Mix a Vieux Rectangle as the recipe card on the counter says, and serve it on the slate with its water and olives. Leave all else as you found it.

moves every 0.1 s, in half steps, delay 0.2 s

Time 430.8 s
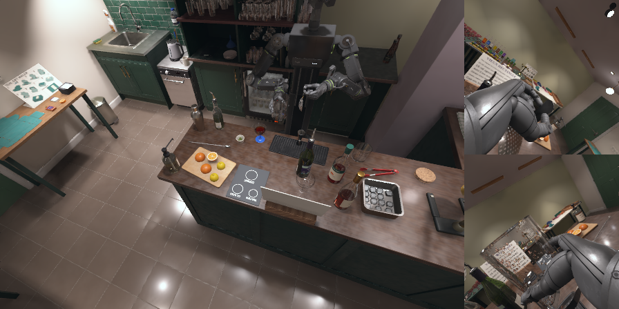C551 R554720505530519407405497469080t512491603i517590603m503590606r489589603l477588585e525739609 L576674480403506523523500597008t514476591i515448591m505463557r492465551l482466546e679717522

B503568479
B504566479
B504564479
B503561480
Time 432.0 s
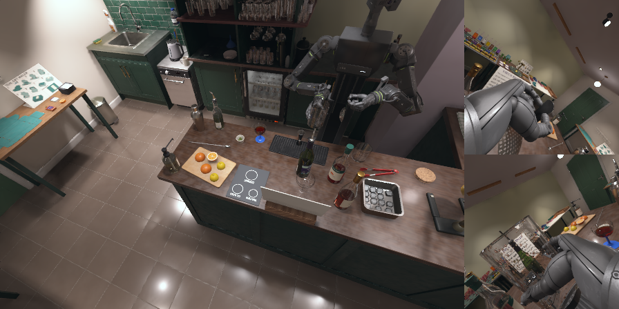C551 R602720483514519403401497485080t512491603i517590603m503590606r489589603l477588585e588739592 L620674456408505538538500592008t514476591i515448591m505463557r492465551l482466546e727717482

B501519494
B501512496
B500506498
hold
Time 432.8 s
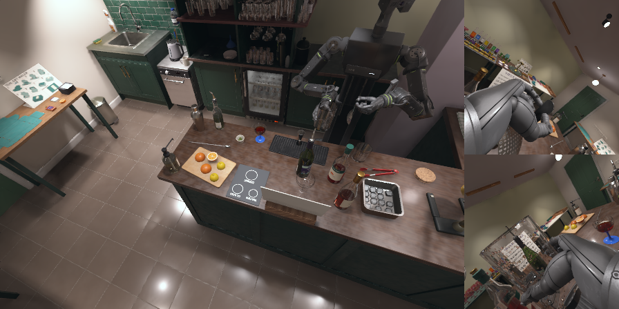C551 R608720480512519403401497487080t512491603i517590603m503590606r489589603l477588585e596739589 L625674452409506541541500591008t514476591i515448591m505463557r492465551l482466546e732717476

hold
hold
hold
hold
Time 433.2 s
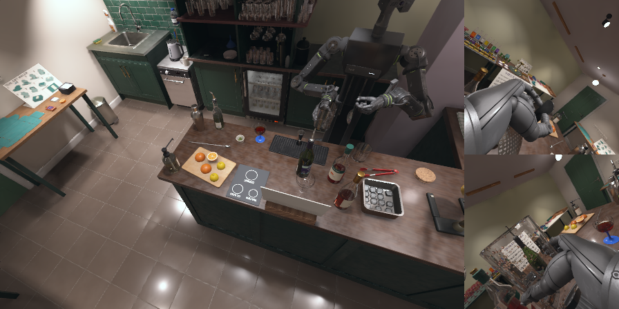C551 R608720480512519403401497487080t512491603i517590603m503590606r489589603l477588585e596739589 L625674452409505541541500591008t514476591i515448591m505463557r492465551l482466546e732717476

hold
hold
hold
hold
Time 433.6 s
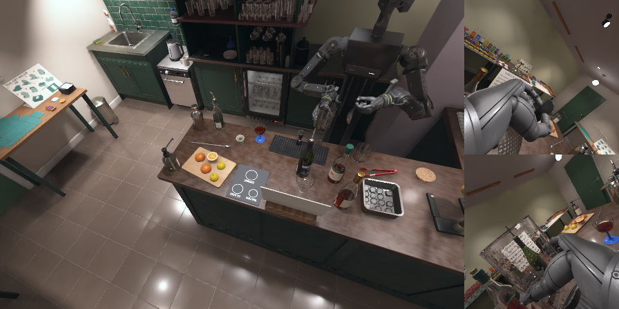C551 R608720480512519403401497487080t512491603i517590603m503590606r489589603l477588585e596739589 L625674452409506541541500591008t514476591i515448591m505463557r492465551l482466546e732717476

hold
hold
hold
hold
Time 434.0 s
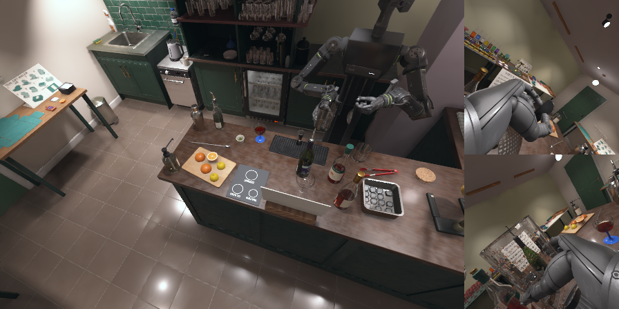C551 R608720480512519403401497487080t512491603i517590603m503590606r489589603l477588585e596739589 L625674452409505541541500591008t514476591i515448591m505463557r492465551l482466546e732717476

R503508500500502500500
R501520496500504500500
R502526494
R500526493500506500500
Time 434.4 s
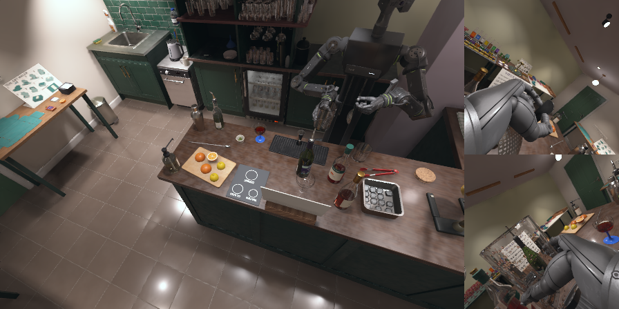C551 R608721480511519403401497488080t512491603i517590603m503590606r489589603l477588585e597740589 L625674452409505541541500591008t514476591i515448591m505463557r492465551l482466546e732717476

R503532490499510502500e536524491
R501548486500518500500e561536485
R501574478500530500500e595552478
R501600471500540500500e618552467
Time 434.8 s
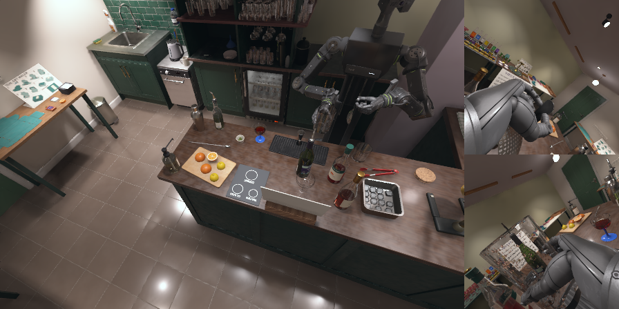C551 R608727478507519402400497492080t512491603i517590603m503590606r489589603l477588585e602743588 L625674452409506541541500591008t514476591i515448591m505463557r492465551l482466546e732717476

R502618467500544500500e616542456
R504622468500542500500e599524448
R503612475500532500500e572512451
R503596482500524500500e549504459
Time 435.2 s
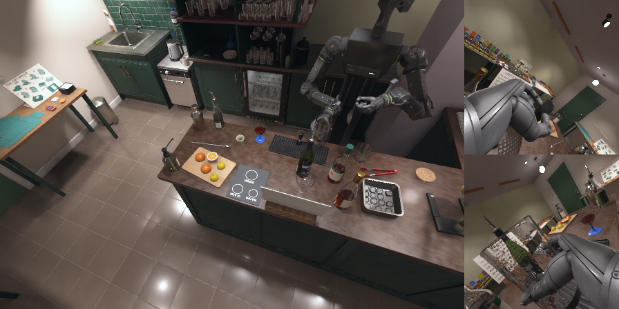C551 R607744472486519403401497514080t512491603i517590603m503590606r489589603l477588585e620751582 L625674452409505540541500591008t514476591i515448591m505463557r492465551l482466546e732717476

R503574492
R501552498
R500528503
R499512504
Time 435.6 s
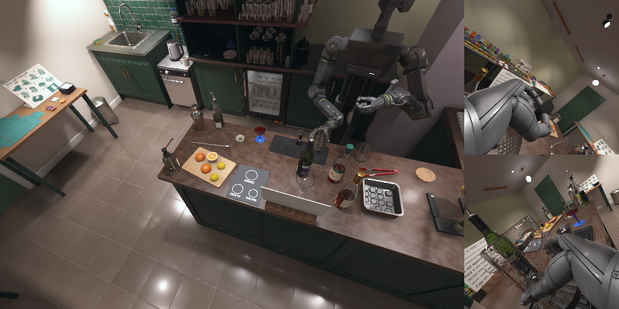C551 R606760469473519406404496527080t512491603i517590603m503590606r489589603l477588585e627751577 L625674452409505541541500591008t514476591i515448591m505463557r492465551l482466546e732717476

hold
hold
hold
hold
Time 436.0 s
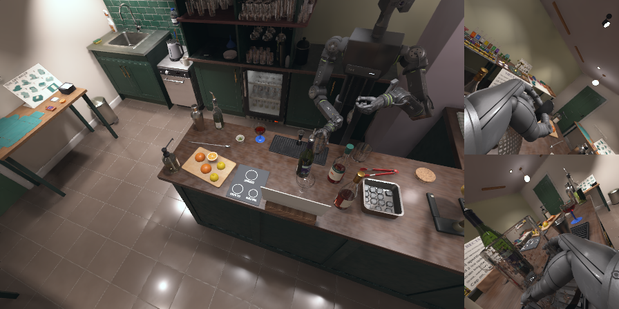C551 R606763469473519406404497527080t512491603i517590603m503590606r489589603l477588585e627751577 L625674452409505541541500591008t514476591i515448591m505463557r492465551l482466546e732717476

hold
hold
R499496504 Lt502497498i500503499
hold
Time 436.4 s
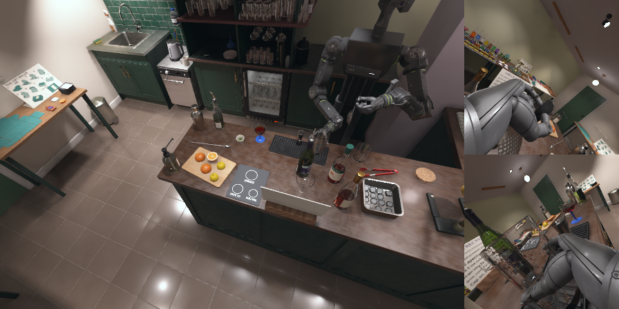C551 R606763469473519406404497527080t512491603i517590603m503590606r489589603l477588585e627751577 L625674452409505541541500591008t514476591i515448591m505463557r492465551l482466546e732717476

hold
hold
Rr502488502
hold
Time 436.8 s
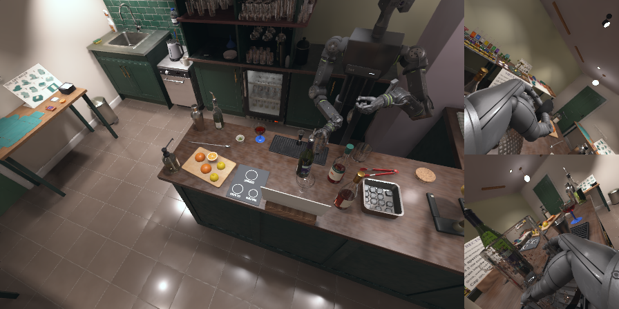C551 R606763469473519406404497527080t512491603i517590603m503590606r489589603l477588585e627751577 L625674452409505541541500591008t515476590i515447591m505463557r492465551l482466546e732717476

hold
hold
hold
hold
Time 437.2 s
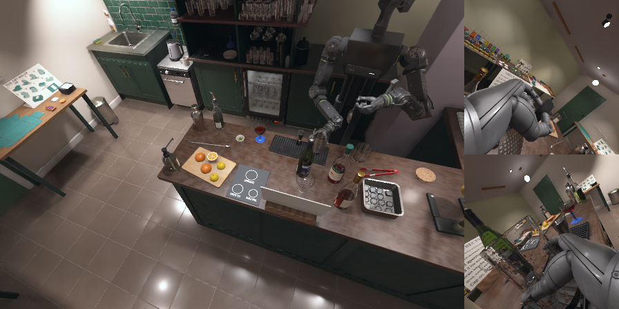C551 R606763469473519406404497527080t512491603i517590603m503590606r489589603l477588585e627751577 L625674452409505541541500591008t515476590i515447591m505463557r492465551l482466546e732717476

R499498504
R496500505497502500500
R495504506
R495508506494500501500
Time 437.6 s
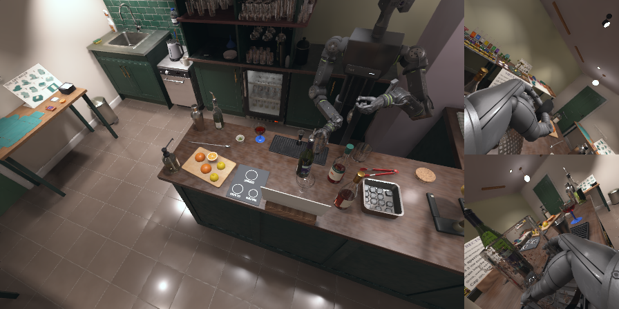C551 R606763469473519406404497527080t512491603i517590603m503590606r489589603l477588585e627751577 L625674452409505541541500591008t515476590i515447591m505463557r492465551l482466546e732717476

R496508505496500499500 Lt500497499
R496510505e517502500
R499510504e532506501
R499512504e542508503
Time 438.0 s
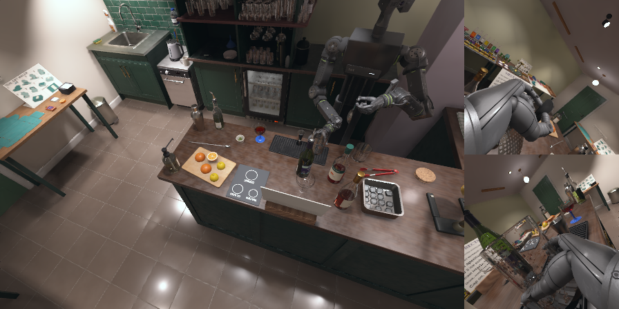C551 R605764470472517405404497528080t512491603i517590603m503590606r489589603l477588585e628751577 L625674452409505541541500591008t515476590i515447591m505463557r492465551l482466546e732717476

R502512504e543508502
R502512504e542506501
R502494504e486496495
Re474494496
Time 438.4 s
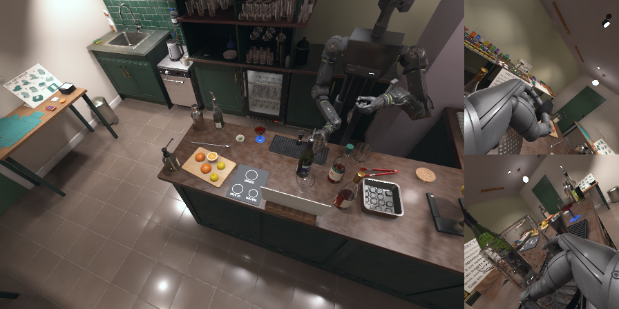C551 R605766470472516405404497528080t515491603i518591603m503590606r490589603l477588585e634753578 L625674452409505541541500591008t515476590i515447591m505463557r492465551l482466546e732717476

hold
R499496502
hold
hold
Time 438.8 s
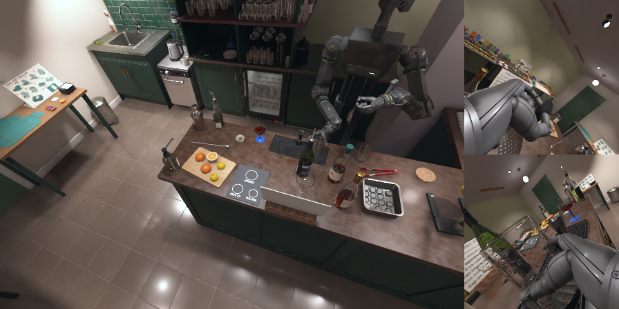C551 R605766470472517405404498528080t514491603i517591603m503590606r489589603l477588585e631752578 L625674451409505541541500591008t515476590i515447591m505463557r492465551l482466546e732717476

hold
hold
hold
Rt498537500
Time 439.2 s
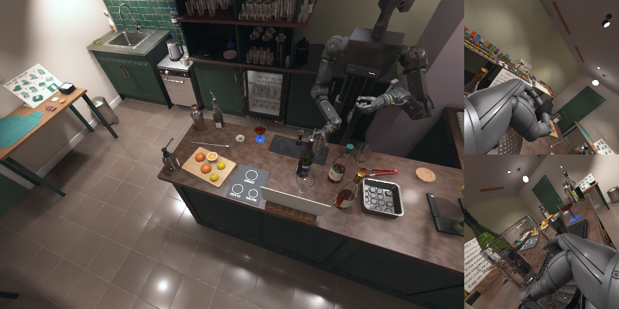C551 R605766470472517405404498528080t514491603i517591603m503590606r489589603l477588585e631752578 L625674452409505541541500591008t515476590i515447591m505463557r492465551l482466546e732717476

R500498503t498530502i500478504m501485501r501491502
Rt499511502i500492502m500494500r500497501
Rt500499500i500501500m500501500r500501500
Rt500499500i500501500m500501500r500501499l500502499
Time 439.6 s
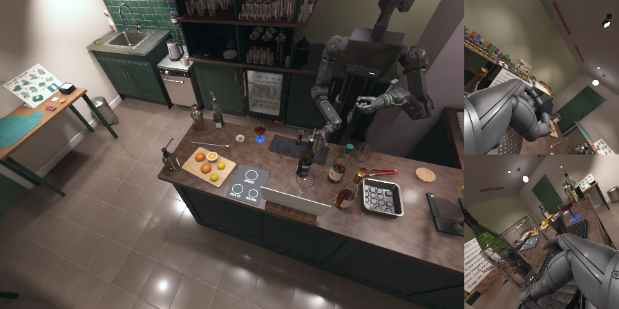C551 R605766470472517405404498528080t514490603i517591603m503590606r489589603l477588585e631752577 L625674452409505541541500591008t515476590i515447591m505463557r492465551l482466546e732717476

Rt500499500i500501499m500501499r500501499l500503498
Rt501500500i500500499m500502499r500502499l500503498
R502500504t500498499i500504497m500505497r500505497l500505496
Rt500490494i500513491m501510493r500510494l499509493 Lt500498499i501504498
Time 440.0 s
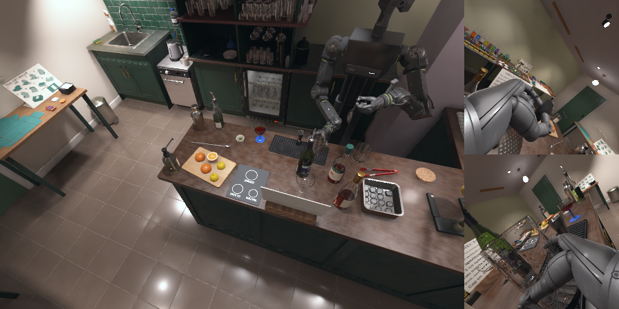C551 R605765470472517405404498528080t513486602i517594601m502592605r489591602l477590584e631752577 L625674452409505541541500591008t515476590i515447591m505463557r492465551l482466546e732717476

Rt500488492r500510494l499509492
Rt499492495i500507496m501505496l499505495
R499498504t499498498i501500500l500500499
R502494514i500497503l500499500
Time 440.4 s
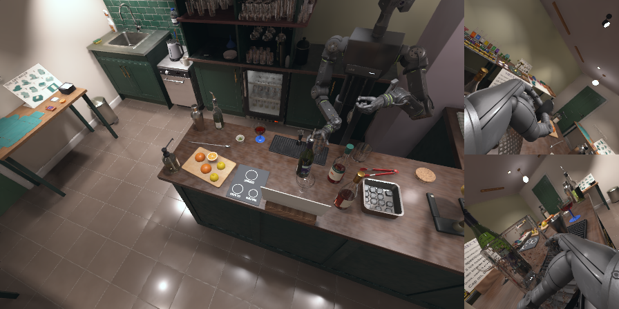C551 R605766470472517405404497528080t514477596i517605593m503601599r489601596l476599577e631752578 L625674452409505541541500591008t515476591i515447591m505463557r492465551l482466546e732717476

R507492527t500501500i500496503
R512488548
R516482566
R521470577
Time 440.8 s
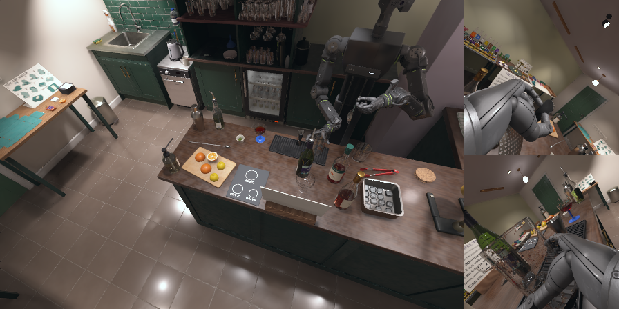C551 R606765472472517405404498528080t513477596i517602596m503602598r489602595l477596579e631753581 L625674452409505541541500591008t515476591i515447591m505463557r492465551l482466546e732717476

R521454577499498502500
R517424562499494502500
R509394546497488500500e475500544
R494368528498482499500e457494525
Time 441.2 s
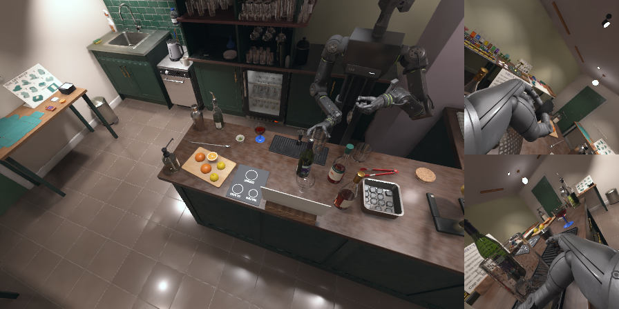C551 R609760484473517405404497527080t513477596i517601597m503602598r489602595l477596579e632755593 L625674452409505541541500591008t515476591i515447591m505463557r492465551l482466546e732717476

R481356516498476499500e437488511
R464352506496470499500e417478502
R450354501496464499500e396466494
R439356495494460498500e377450492
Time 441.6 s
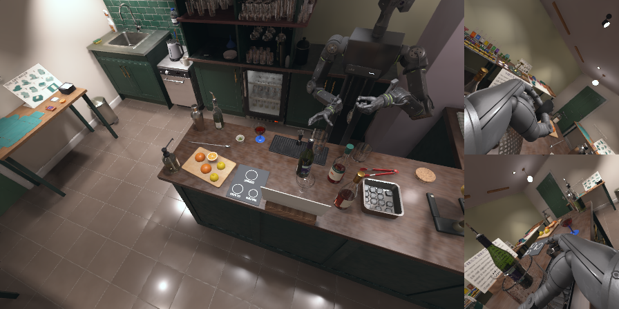C551 R608738488483517403401498517080t513477596i517601597m503602598r489602595l477596579e623753597 L625674452409505541541500591008t515476591i515447591m505463557r492465551l482466546e732717476

R431360492496458499500e365432491
R431360489494456498500e363416492
R433360491494458498500e366404494
R438358494494462498500e376394497
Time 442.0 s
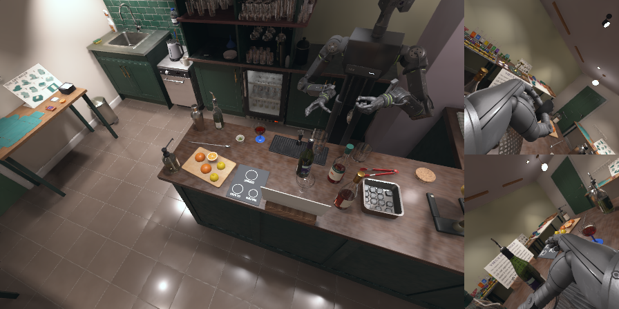C551 R599715487506515401400499494080t513477596i517601597m503602598r489602595l477596579e601743596 L625674452409505541541500591008t515476591i515447591m505463557r492465551l482466546e732717476

R442356498496464499500
R452362502496470499500
R461372506496474499500
R475398507497482498500
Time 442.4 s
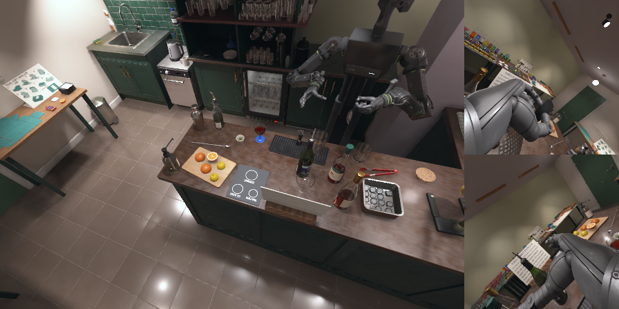C551 R589692485528512405404500472080t513477596i517601597m503602598r489602595l477596579e582725595 L625674452409505541541500591008t515476591i515447591m505463557r492465551l482466546e732717476

R485428507498488499500
R494460505498494499500
hold
R502494501
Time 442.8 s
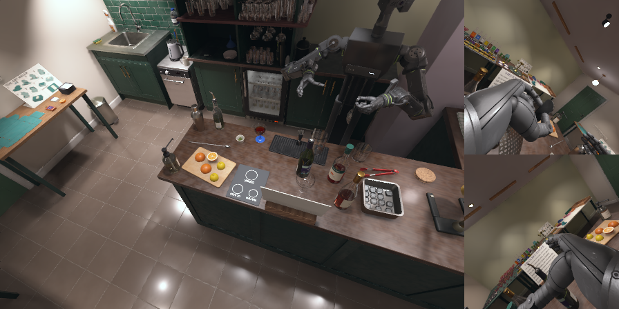C551 R584675486538510408407500462080t513477596i517601597m503602598r489602595l477596579e576716595 L625674452409505541541500591008t515476591i515447591m505463557r492465551l482466546e732717476

R502498501
hold
hold
hold
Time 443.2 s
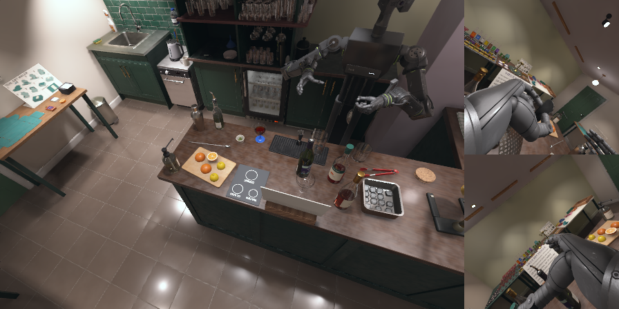C551 R584674486538510408408500462080t513477596i517601597m503602598r489602595l477596579e576715595 L625674452409506541541500591008t515476591i515447591m505463557r492465551l482466546e732717476

hold
R504500501
hold
R504500501
